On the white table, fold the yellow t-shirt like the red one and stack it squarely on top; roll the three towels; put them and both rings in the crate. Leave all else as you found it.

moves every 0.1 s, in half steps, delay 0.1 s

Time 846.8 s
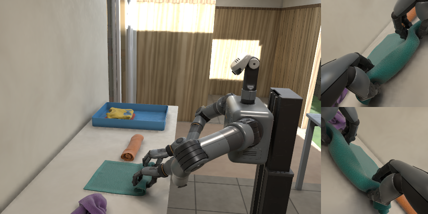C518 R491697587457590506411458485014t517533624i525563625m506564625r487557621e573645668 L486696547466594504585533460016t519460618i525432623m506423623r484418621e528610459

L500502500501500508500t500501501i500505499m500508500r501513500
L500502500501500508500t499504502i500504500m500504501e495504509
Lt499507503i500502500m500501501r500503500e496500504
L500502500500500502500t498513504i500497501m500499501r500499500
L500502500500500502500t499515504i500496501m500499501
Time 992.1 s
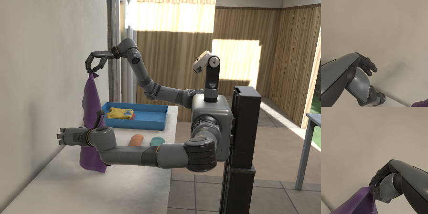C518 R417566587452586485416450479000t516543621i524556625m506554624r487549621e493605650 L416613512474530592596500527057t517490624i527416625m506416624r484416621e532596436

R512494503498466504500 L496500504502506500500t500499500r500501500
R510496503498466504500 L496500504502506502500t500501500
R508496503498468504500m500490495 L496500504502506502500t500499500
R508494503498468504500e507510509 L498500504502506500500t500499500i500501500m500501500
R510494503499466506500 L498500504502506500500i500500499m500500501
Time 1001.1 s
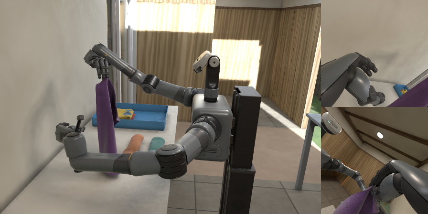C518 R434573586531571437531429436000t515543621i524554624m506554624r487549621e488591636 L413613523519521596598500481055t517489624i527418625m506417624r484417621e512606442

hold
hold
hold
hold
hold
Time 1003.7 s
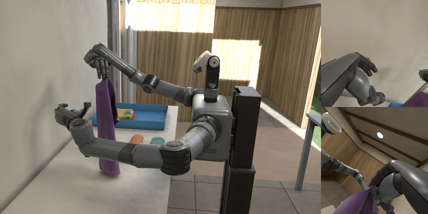C518 R434573586531571437531429436000t515543621i524554624m506554624r487549621e488591636 L413591527505509599598516494055t517489624i527418625m506417624r484417621e515602441

L532438535504482502500e521480494
L543462544495486494500e523478493
L554486553487492489500e522480496
L565512560480498486500e522478496
L575534562474504485500e520478498
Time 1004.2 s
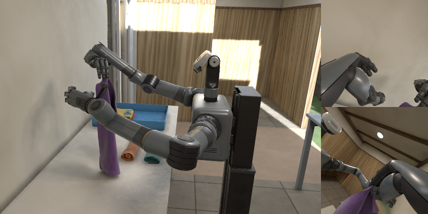C518 R434573586531571437531429436000t515543621i524554624m506554624r487549621e488591637 L422578537491509599598516508055t517489624i527418625m506417624r484417621e521597439

L580544556470508485500e520480498
L582552550468512485500e518482498
L573552541470512487500e512482501
L559544530477510490500e510490499
L540530518483508494500
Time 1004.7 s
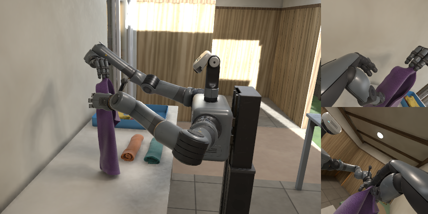C518 R435572586531571437531429436000t515543621i524554624m506554624r487549621e488591636 L442591551500535594600503499055t517489624i527418625m506417624r484417621e526592438

L519516508
hold
hold
hold
hold
hold
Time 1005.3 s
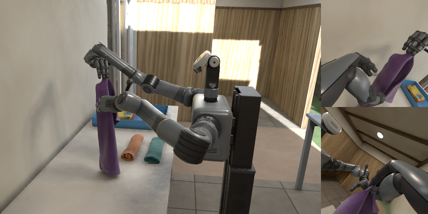C518 R434573586531571437531429436000t515543621i524554624m506554624r487549621e488591636 L448595553505542591600500495055t517489624i527418625m506417624r484417621e526591438

hold
L501506514r500502500
L503512528t500495500i500503500m500501500r500504500
L504516536t500498500i500502500m500502500r500502500
L502516536t500494500i500503500r500504500
L504516534t501484498i499509499m500506499
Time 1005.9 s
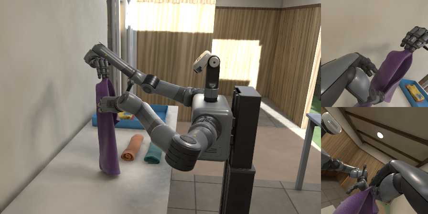C518 R434572586531571437531429436000t515543621i524554624m506554624r487549621e488591636 L448597558505542591600500495051t517486624i527419625m506418624r484420621e520597439

L506514534t500497500i500504500m500504500r500504500
L506516534t500499500i500502500m500501500
L504516534498502500500t500497500i500504500m500502500r500503500
L502516534t500501500i500501500m500502500
L502514534500500500500t500499500i500502500m500501500
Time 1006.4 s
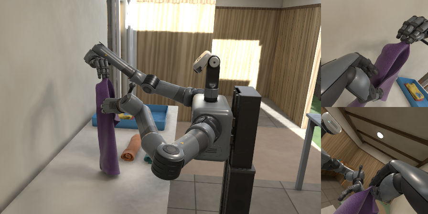C518 R434572586531571437531429436000t515543621i524554624m506554624r487549621e488591636 L449602568505543590600500494036t517477623i526427625m506423624r485424621e509608443

L502510520t500503500i500499500m500502500r500501500
hold
L502500500
hold
hold
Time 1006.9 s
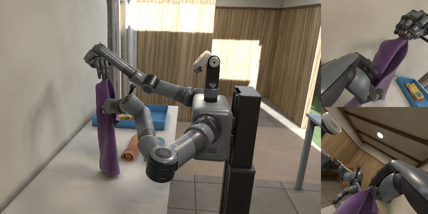C518 R434572586531571437531429436000t515543621i524554624m506554624r487549621e488591636 L449604572505542590600500495038t517480623i526426625m506425624r485426621e504612446

hold
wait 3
L503502506
L501506514t500498500i500502500r500501500
L502508518t500493499i500504499m500501500
L502508518t500499500i500501500m500500501r500501500
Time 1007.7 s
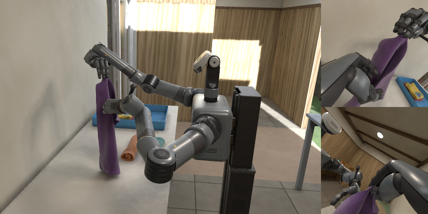C518 R434572586531571437531429436000t515543621i524554624m506554624r487549621e488591636 L450604573505542590600500494037t517480623i526427625m506425624r485426621e503613447

L504508518t500497500i500502500m500502500
L502508518t500503501i500499501m500502500r500501500
L502508518t500499500i500501500m500501500
L502508518t500502500r500501500
L502508518t500501500i500500499m500501500
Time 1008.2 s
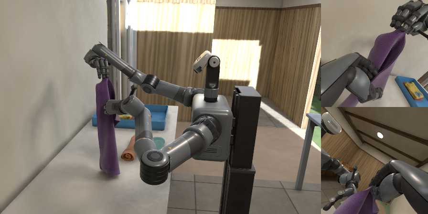C518 R434573586531571437531429436000t515543621i524554624m506554624r487549621e488591636 L450607578505542590600500494033t517477623i526429625m506427625r485427621e499617451

L504508518i500499500m500501500r500502500
L504508518t500496500i500502500r501506500
L502506516t500499500i500500501m500502500r500502500e489504511
L499504510t500496500i500504500m500505500r500504500
L496502502t500497500i500504500m500507500r500505500
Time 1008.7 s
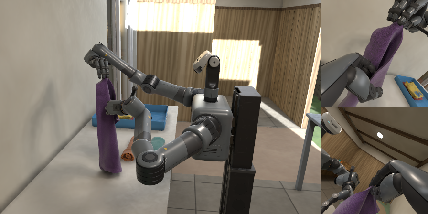C518 R434572586531571437531429436000t515543621i524554624m506554624r487549621e488591636 L450609583505542590600500495030t517476623i526430625m506429625r485431621e495620455

L496500500i500505500m500505500
L496500498t500495500i499507500m500507500r500505500
L496500500t500490500r500505500
L496500500i499505500m500505500r500505500
Lt500497500i500505500m500505500r500504500
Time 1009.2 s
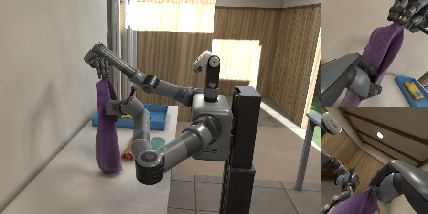C518 R434573586531571437531429436000t515543621i524554624m506554624r487549621e488591637 L449609583505542590600500495013t517467623i525438625m506439625r486439621e495620456

Li500502500m500501500r500504500
Lt501487496i499508497m500504498r500505500
Lt503474489i499514494m500507496
Lt504469485i499517492m500510496r500503500
hold
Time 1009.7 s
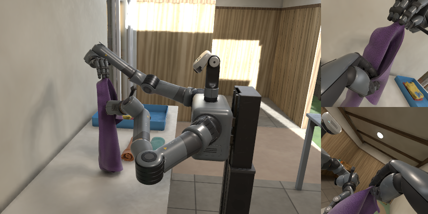C518 R434573586531571437531429436000t515543621i524554624m506554624r487549621e488591637 L449609583505542590600500495000t516459622i524443624m506444623r487446621e495620456

hold
Li499518493r500501500
Lm500508497
Lt505473486r500502500
Li499518492
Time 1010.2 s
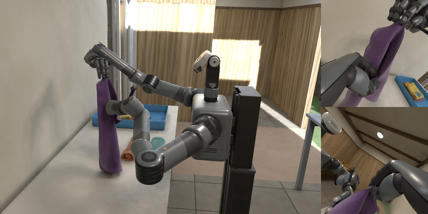C518 R434573586531571437531429436000t515543621i524554624m506554624r487549621e488591637 L449609583505542590600500495000t516459621i524444624m506445623r487447621e495620456

Lt505472486i498519492m500508497
hold
Lr500501500
Lt506471485m500509496
hold
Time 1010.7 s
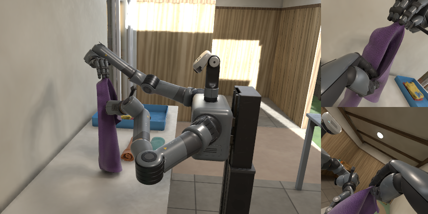C518 R434573586531571437531429436000t515543621i524554624m506554624r487549621e488591637 L449609583505542590600500495000t516459622i524444625m506446624r487449621e495620456

L499494490496498500500
L495484476492496499500
L495476468490492499500
L496474466488492501500
L496476466488492501500
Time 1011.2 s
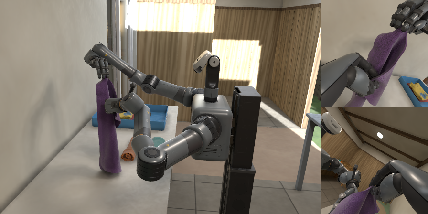C518 R434573586531571437531429436000t515543621i524554624m506554624r487549621e488591637 L448606578501548588600499499000t516459622i524444625m506446624r487449621e496615453

L494476466488492499500
L494476466488492499500
L494476466488492499500
L495482476492494499500
L499492488496498500500
